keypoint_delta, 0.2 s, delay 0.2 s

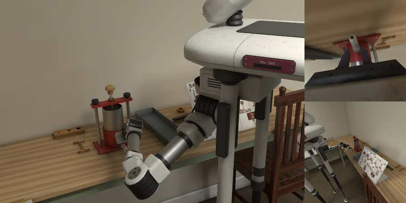R -177 823 1525, -30 67 68, -91 2 -41, 31. Base. Camera 894, -2 38 93, 100 5 0

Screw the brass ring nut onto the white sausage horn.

R540455561514489513521523491
